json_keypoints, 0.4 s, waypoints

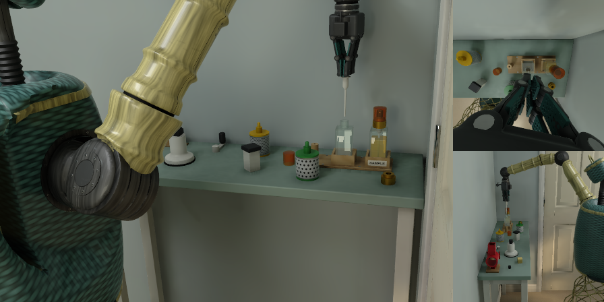R 830 -315 278, 0 0 -100, 0 -100 0, 5. Camera -430 -871 544, 74 58 -34, 60 -80 -7
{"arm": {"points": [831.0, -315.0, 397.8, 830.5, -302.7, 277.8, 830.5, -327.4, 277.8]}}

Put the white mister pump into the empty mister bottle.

{"arm": {"points": [830.9, -315.9, 340.2, 830.5, -305.9, 220.2, 830.5, -325.9, 220.2]}}
